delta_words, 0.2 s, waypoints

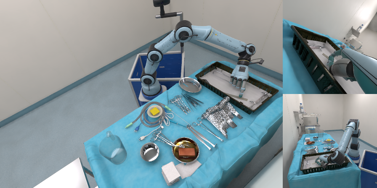R 483 850 719, -15 95 -27, -47 -31 -82, 0, tips 39 93 113, 34 126 146, 6 48 76, -12 45 70, -26 44 65. Camera 848, -15 71 68, 98 21 0

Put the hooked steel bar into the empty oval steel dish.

R up 26 near 11 tipnear 1 cw 4 tipright 6t500500500i500502499m500500501r500500501l500500500
